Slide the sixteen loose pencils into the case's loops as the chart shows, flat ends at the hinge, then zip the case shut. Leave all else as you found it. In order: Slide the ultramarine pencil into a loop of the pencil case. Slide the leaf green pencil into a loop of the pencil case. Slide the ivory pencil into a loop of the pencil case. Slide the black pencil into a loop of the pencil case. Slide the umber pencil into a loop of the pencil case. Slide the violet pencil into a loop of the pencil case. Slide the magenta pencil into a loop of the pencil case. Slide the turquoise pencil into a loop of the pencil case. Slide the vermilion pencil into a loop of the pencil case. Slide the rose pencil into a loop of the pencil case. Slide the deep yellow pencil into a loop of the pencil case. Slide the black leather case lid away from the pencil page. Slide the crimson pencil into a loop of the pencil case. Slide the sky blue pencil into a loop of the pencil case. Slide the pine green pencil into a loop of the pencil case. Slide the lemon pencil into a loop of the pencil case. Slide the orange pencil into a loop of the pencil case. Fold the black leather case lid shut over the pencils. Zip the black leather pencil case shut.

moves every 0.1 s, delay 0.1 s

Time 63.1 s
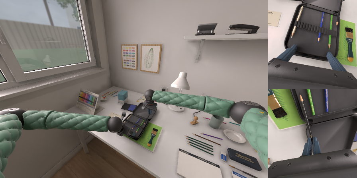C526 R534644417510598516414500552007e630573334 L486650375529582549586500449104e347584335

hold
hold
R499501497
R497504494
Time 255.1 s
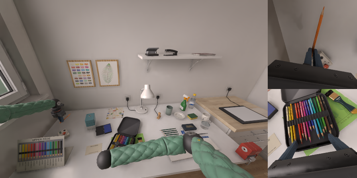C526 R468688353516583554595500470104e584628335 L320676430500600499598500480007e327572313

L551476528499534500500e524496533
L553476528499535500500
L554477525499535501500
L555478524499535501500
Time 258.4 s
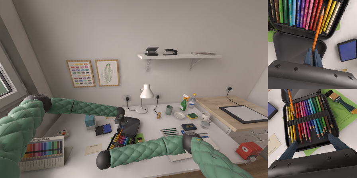C526 R467688353516583554595500470104e582628335 L470684412503599513403500526007e368574352

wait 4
L500499499
hold
hold
hold
L500501497
L500505494499501500500
L498507490
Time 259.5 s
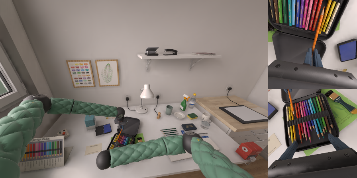C526 R467688353516583554595500470104e582628335 L470684412503599513403500526007e368574352

L497505486498500500500
L497502484497500500500
L497500485
L497499487
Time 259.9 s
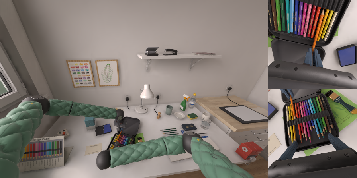C526 R467688353516583554595500470104e582628335 L469687407504599510404501526007e366575351

L497499488
L498499488
L498498488500500501500
L498499487
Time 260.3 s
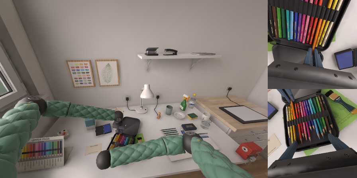C526 R467688353516583554595500470104e582628335 L467687402504599510404501526007e363575349

L498499486
L497501483
L496501481
L496502478
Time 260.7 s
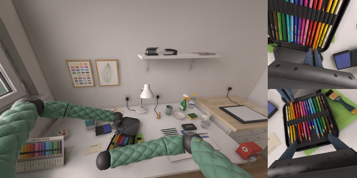C526 R466688352516583553596500471104e582628335 L466686399503599512404500526007e361575347

R504509507 L496502477495500501500
L496503475
L496504474
L495505474
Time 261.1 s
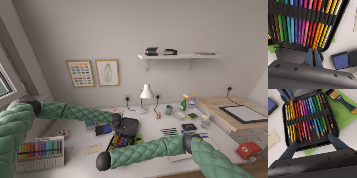C526 R466688349514585552597500474105e582628335 L465686396504599514404500527007e358575345

hold
hold
R505510506
R505510506
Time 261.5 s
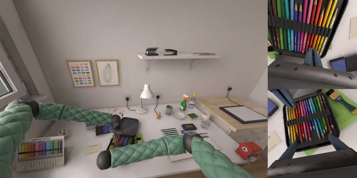C526 R466688352514584553596501473104e583627335 L464687391503599510404500526006e357576345

hold
hold
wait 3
L500501495499499500500
L499501493499498500500
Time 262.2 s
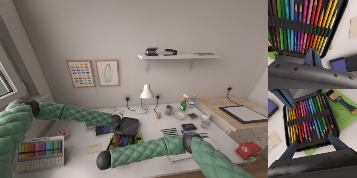C526 R466688352514584553596501473104e582627336 L464687391503600509404500527006e358576345

L498501491498498500500
L498502491498498500500
L499502493
hold
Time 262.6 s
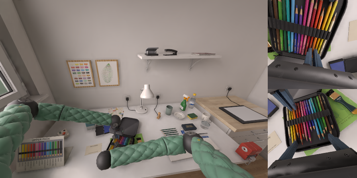C526 R466688352514584553596501473104e582627335 L463687389503600508403501524006e357576344

hold
R505502506 L500501497500499500510
R505491506 L500500497
R504474505497503500500e503490505 L500493497
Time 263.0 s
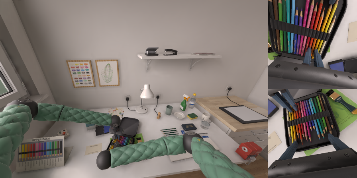C526 R467688353515584553596501472104e582627335 L463687388502600508403501523016e356576344

R501457499492500502500e505483508 L501483499499499501518
R500450497487498504500e509483507 L504474505500495501500
R499451497483497505500e510487504 L507471513500490501500
R500462499484497504500e507491502 L512478526499481501500
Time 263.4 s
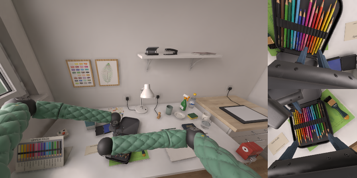C526 R467670352511591540596500474104e586621337 L464679389501600508402500518034e356573343

R500473500489497503500e504494502 L516488538498474502500
R500488500494499501500 L519496545498469503500
R500497499 L521496548498466503500e543508526
R500500498500500500500 L521496549498465502500e545508525
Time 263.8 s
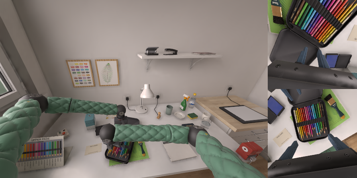C526 R466661353507596527597500476104e588618338 L470675406496600504402497479034e365572350

L521495547498465501500e545508523
L521496547498465501500
L522495548498465501500
L522496548497466501500
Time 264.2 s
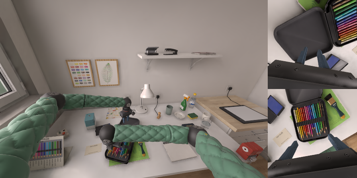C526 R466661352507596527597500477104e587618337 L479674426494600497426493433034e383574359

L522497548497466501500e556515517
L520500543498469500500e553514514
L517503536499474499500e550516512
L511508523500483500500e538518506
